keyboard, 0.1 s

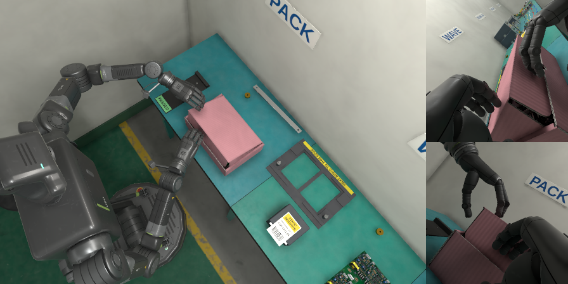R -72 1150 447, 30 67 68, 27 -74 62, 48, tips 15 15 125, 21 78 125, 5 78 125, -13 78 122, -28 81 109. L -62 1104 578, 51 85 -11, -64 46 61, 48, tips 15 -16 124, 20 -79 125, 4 -78 125, -12 -79 122, -27 -80 110. Base. Camera 1244, 1 94 35, 100 -1 0

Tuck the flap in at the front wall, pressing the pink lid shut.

R> a5 r2 s4 little 0 0 1 L> a1 f7 s1 i1 e1 l1 x1
